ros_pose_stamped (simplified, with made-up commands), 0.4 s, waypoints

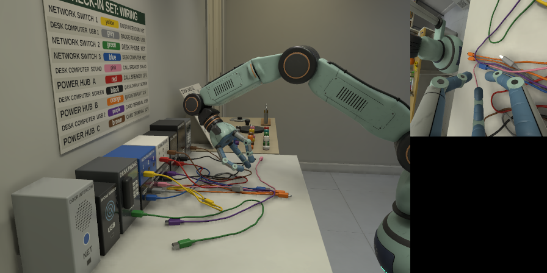R 416 -69 76, -66 35 -66, 59 -29 -75, 29, tips 0 -22 147, 19 11 147, -19 11 147. Base. Camera 354 903 381, 18 -96 -22, -98 -19 -1
pose: {position: {x: 0.4158, y: -0.0688, z: 0.0763}, orientation: {x: -0.777, y: -0.477, z: 0.207, w: 0.355}}
gripper: {position: 0.0287}
thumb: {thumb_x: 0.0000, thumb_y: -0.0224, thumb_z: 0.1469}
index: {index_x: 0.0193, index_y: 0.0109, index_z: 0.1469}
middle: {middle_x: -0.0195, middle_y: 0.0113, middle_z: 0.1467}
base: {forward: 0.0000, left: 0.0000, turn_left: 0.000}

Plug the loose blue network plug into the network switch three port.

pose: {position: {x: 0.4028, y: -0.0600, z: 0.0611}, orientation: {x: -0.752, y: -0.517, z: 0.231, w: 0.338}}
gripper: {position: 0.0288}
thumb: {thumb_x: 0.0000, thumb_y: -0.0216, thumb_z: 0.1462}
index: {index_x: 0.0195, index_y: 0.0109, index_z: 0.1470}
middle: {middle_x: -0.0196, middle_y: 0.0116, middle_z: 0.1468}
